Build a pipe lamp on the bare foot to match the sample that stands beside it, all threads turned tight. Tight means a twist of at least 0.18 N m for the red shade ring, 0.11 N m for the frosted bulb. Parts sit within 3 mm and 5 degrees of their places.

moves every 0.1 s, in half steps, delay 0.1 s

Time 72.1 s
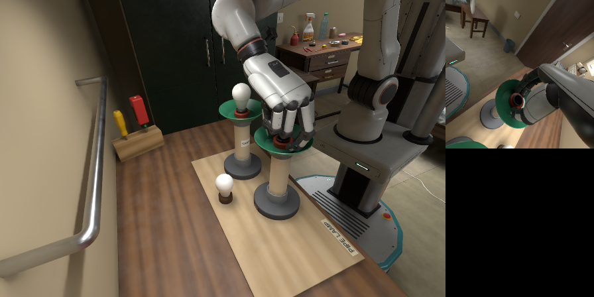C536 R533576365501600500566499425042t521535677i534598678m509598678r486557593l470556583e600495427

R502498501500512500500r500500496l501501496
R504498502502548501500t501517496i499489498m500491498r500500496l501501497
R503498504502578501500r500500496l501501497
R503498504499588502500t502517496r500501496l500501497
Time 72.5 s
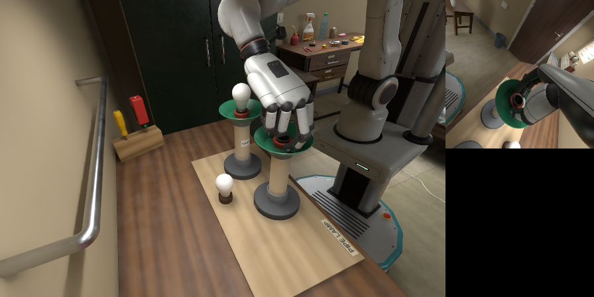C536 R533576365502600502547501412040t520536676i534597678m509597678r486557587l470557578e603494429

R503498504498586504500t503517496i498491498r499501496l500501497
R503498504498580504500
R505498504498574504500r499501497l500501497
R504498502500570504500
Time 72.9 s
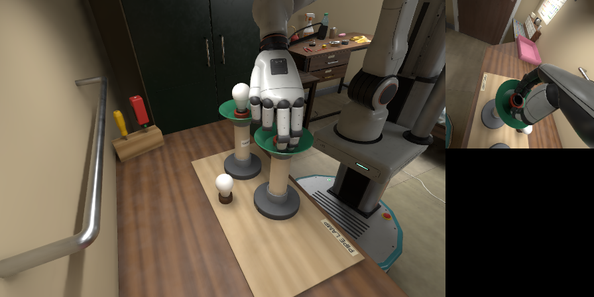C536 R533576365503600501485501401040t521536677i534597678m509596678r486558583l469558575e622491436

R504498502500562504500m500492497r500502498l500501498
R504498502500556504500
R504498502501550503500r500502498
R504498502501548503500
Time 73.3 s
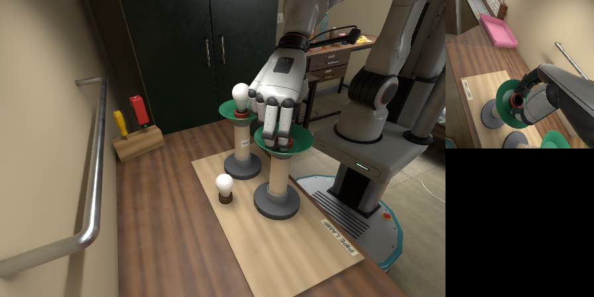C536 R533577365502600500442501418040t521536677i534597678m509597678r486560580l469560572e635491442

R504498502501546503500
R504498502502544501500
R504498502502544501500
R503498499502544501500
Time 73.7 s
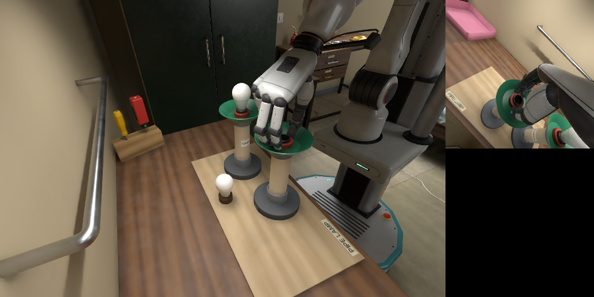C536 R533577366502600500418501443040t521537676i534598678m509597678r486561579l469560572e640492447

R503498499502546501500
R503498499502548501500
R503498499504554502500
R503498499504564502500
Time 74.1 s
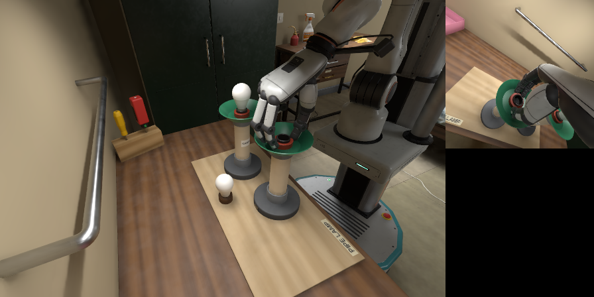C536 R534577365501600499403501476040t520537676i534598678m509597678r486561579l469560572e638492449

R503498499502570501500
R501498498503580499500
R501498498503592499500
R501498498503600499500
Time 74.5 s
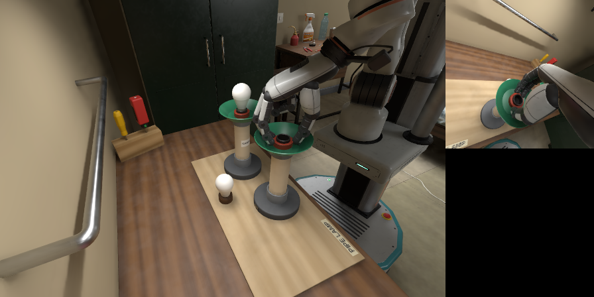C536 R534577365500600499405500533040t521537676i534598678m509597678r486561579l469560572e629491443

R499498497504604497500
R499498497502604496500
R498498499502606496500
R498498499502600496500
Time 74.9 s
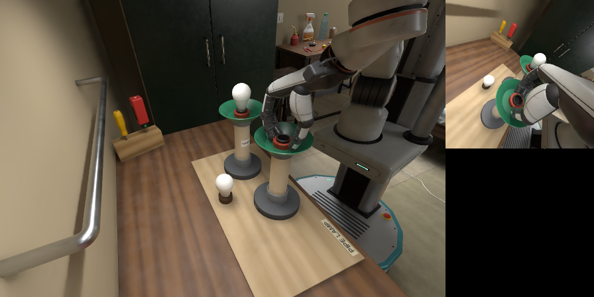C536 R533576365499600499456500590040t521537676i534598678m509597678r486561579l469560572e615493423

R498498499501594498500
R500498500501564498500
R500498500501528498500
hold
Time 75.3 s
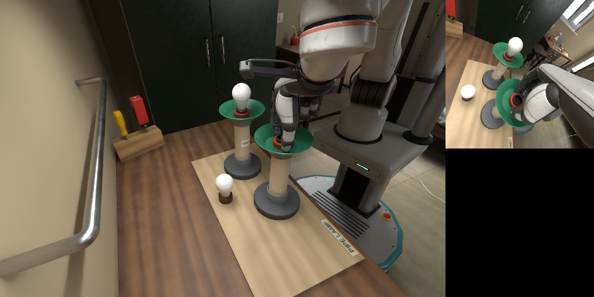C536 R533576365499600501512499599040t520537676i534598678m509597678r486561579l469560572e602499409

Rt504517496i499490497
Rt504516497
Rt501508499i499495499m500496499
Rt499500500i499500500m500501500
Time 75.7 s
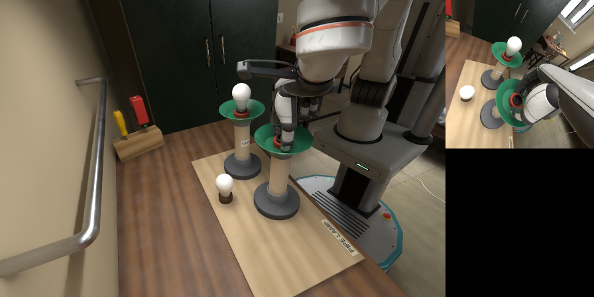C536 R533576365500600501513499599041t521536677i534598678m509597678r486561579l469560572e601499409

Rt499499500i500501500
Rt500498500i500501500m500501500
Rt500498500i500502500m500502500
Rt500497500i500503500m500503500
Rt500496500i500503500m500504500r500497504l500499502
Rm500502500r500497509l501497508
Rr500497509l501498505
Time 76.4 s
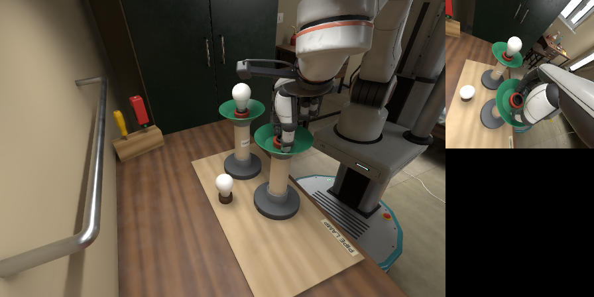C536 R533576365500600501513499599049t521532677i534603678m509602678r486560580l469559573e601499409

Rt501499500i500499500r500499503l501498507
R501498503500476500500r500500503l501499506
R501498503500436500500r500501505l501498504
R505496504498408499500l500500502
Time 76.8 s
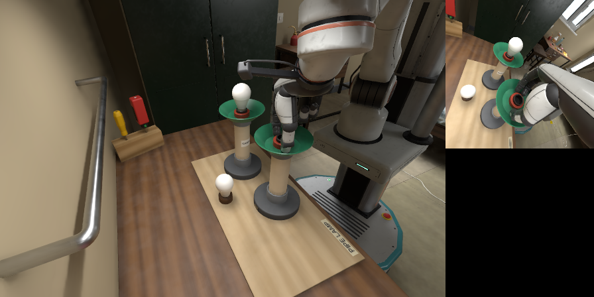C536 R533577365500600501506499600051t521531677i534603678m509603678r486557589l470556582e602499409

R505496504498398499500r500500503l500500501
R503496504499394502500
R503496504499394502500
R503496504497394501500
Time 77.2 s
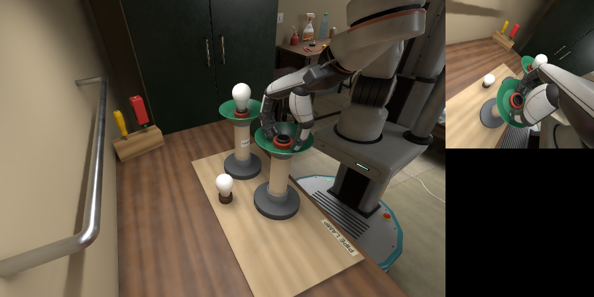C536 R533577365501600501437500578050t522531677i534602678m509602678r486557594l469555584e616492424

R502498505496400503500
R502498505496408503500
R503496504496420503500
R501498503497428501500
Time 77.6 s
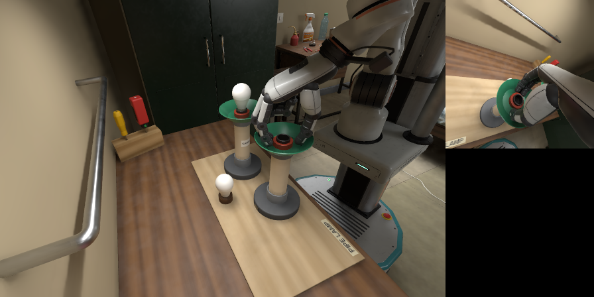C536 R534577365502600502401501512050t522531677i534602678m509602678r486557594l469555584e630491443

R500498504497438501500
R498498504495446502500
R498498504495450502500
R498498504497454501500
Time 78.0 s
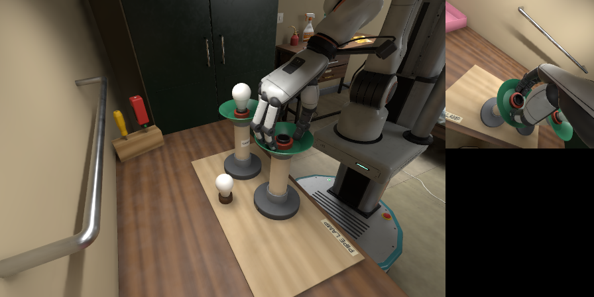C536 R534577365501600502407502464051t522531677i534602678m509602678r486557594l469555584e638492448

R498498504497456501500
R498498504498456499500
R496498503498458499500
R497500501498456499500
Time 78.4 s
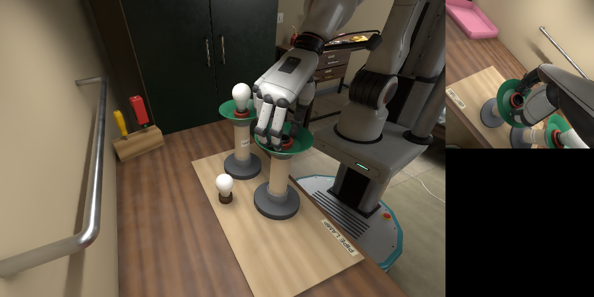C536 R534577366501600502425502434051t522531677i534602678m509603678r486557594l469555584e639492447

R499500502498454499500
R497498501496448498500
R497498501496444498500
R497498501499440497500
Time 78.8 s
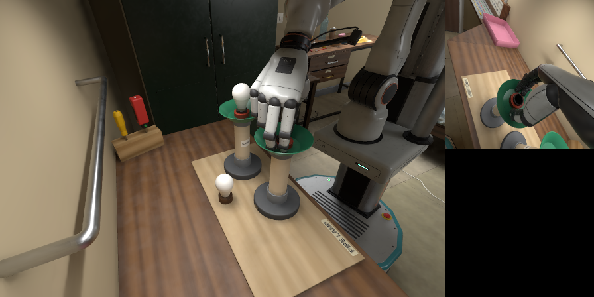C536 R534577366500600501454501411051t521531677i534602678m509603678r486557594l469555584e634491442

R499500502499432497500
R497500501499426497500
R497500501499420497500
R498500499500416496500
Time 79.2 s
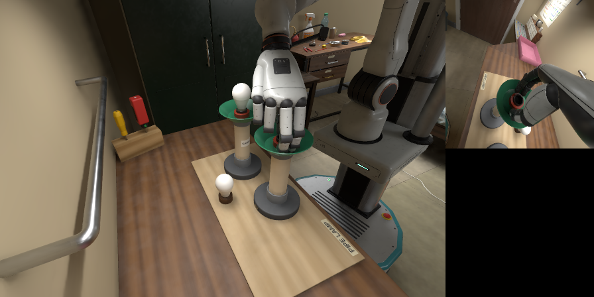C536 R533576366500600500502500400051t521530677i534602678m509603678r486557594l469555584e621491436

R498500499502414496500
R498500499502420496500t500503500i500496500m500497500
R500500500502452496500t500509500i500494500m500491500
R500500500t500511500i500494500m500489500
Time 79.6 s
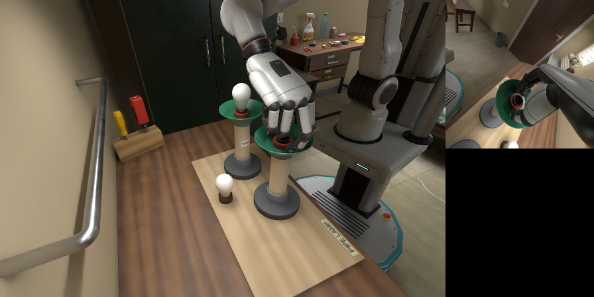C536 R533576365499600500561500421049t522531677i534601678m509602678r486557594l469555584e603494428

Rt500499500i500499500m500495500
Rt500506498i499495498m500498498r500500499l501500499
R501500503501500498500t501512497i499493498m500496497r500500496l501501496
Rt501519496i499490498m500493497
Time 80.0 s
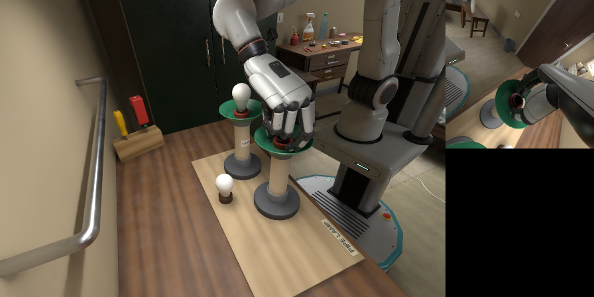C536 R533576365501600500566500425042t522534677i534598678m509596679r486557594l470555584e600495427

Rr500500496l501501496
R501498503500506500500m500492498r500500496l501501497
R503498504500540500500r500500496l501501497
R503498504500574500500t502517496r500501496l500501497
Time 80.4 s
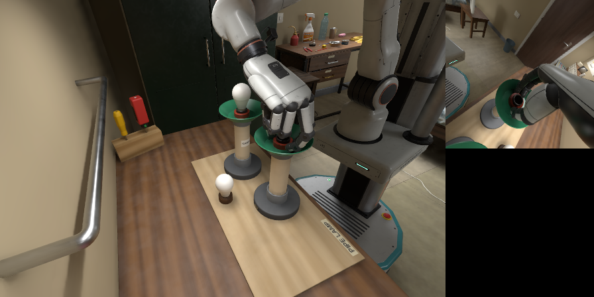C536 R533577365501600501565500424040t521536677i534597678m509597678r486557588l470557579e600495427

R503498504499588502500r500501496l500501497
R503498504498588504500
R505498504498582504500t503517496r499501496l500501497
R505498504500578504500
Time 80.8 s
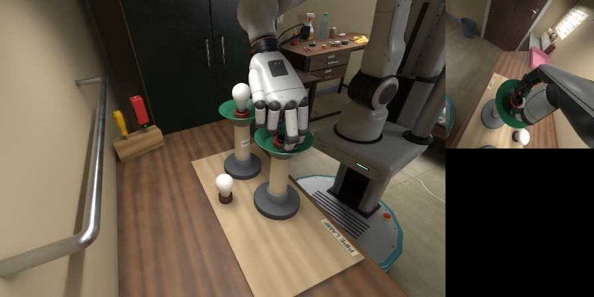C536 R533577365503600501510501401040t520536677i535597678m509597678r486558583l470558575e617491434

R504498502500570504500
R504498502500562504500t504517496i498490498m499491497r500502499
R504498502499558502500
R504498502501552503500
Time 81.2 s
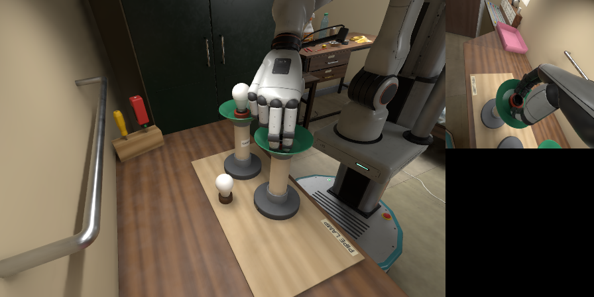C536 R533577365502600501458502409040t521536676i534597678m509597678r486559580l469559573e632491441

R504498502501548503500
R504498500501546503500
R504498500501544503500
R504498500502544501500r499501499l500500499
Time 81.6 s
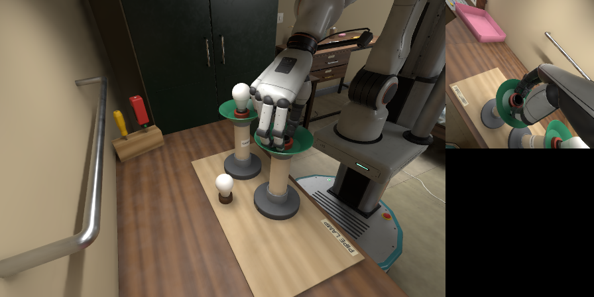C536 R533577366502600500427501432040t522536676i534597678m508596678r486560580l469559573e639492446

R504498500502542501500
R503498499502546501500
R503498499502550501500
R503498499502552501500
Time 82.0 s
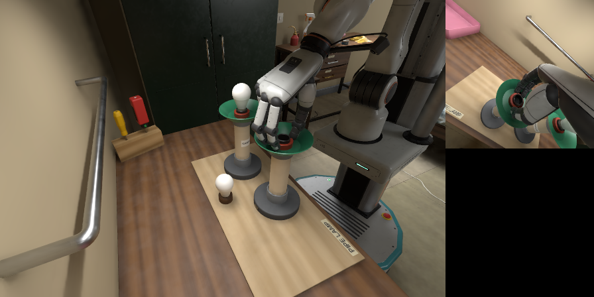C536 R533577366501600499408501460040t521536676i534598678m508597678r485561579l469559572e639492449

R503498499502560501500
R503498499503568499500
R501498498503578499500
R502498496503590499500
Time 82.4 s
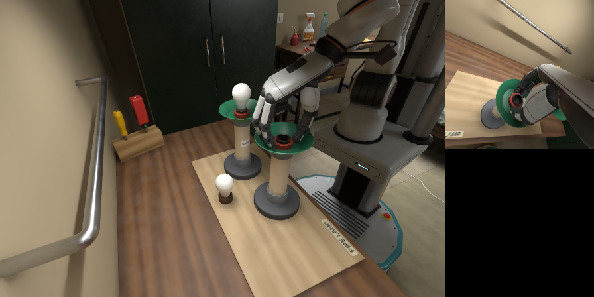C536 R534577366501600499400501505040t522536676i534598679m508597678r485561579l469559572e633491446

R502498496503598499500
R499498497504602497500
R499498497504604497500
R499498497504606497500
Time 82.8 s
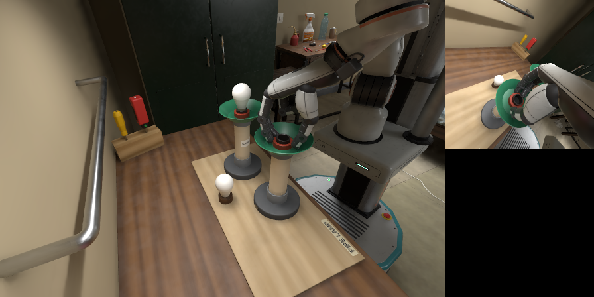C536 R534577365499600499429500570040t522536677i534597679m508596678r485561579l469559572e619491429

R499498497502602496500
R498498499501592498500
R500498500501572498500
R503500499499536497500
